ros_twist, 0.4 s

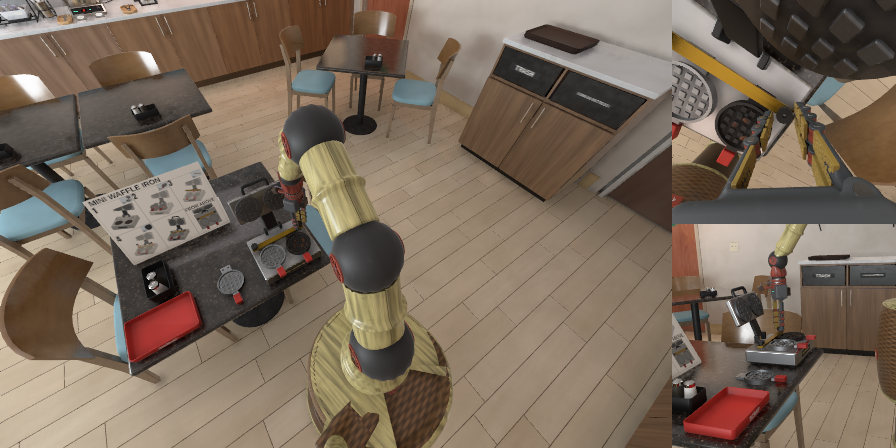R 588 -205 868, 1 1 -100, 41 -91 0, 35. Camera 30 137 1732, 41 -42 -81, -71 -70 0

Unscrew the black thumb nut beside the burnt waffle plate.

twist: {linear: {x: 0.000, y: 0.001, z: 0.000}, angular: {x: 0.00, y: 0.01, z: -1.06}}
gripper: {position: 0.017}
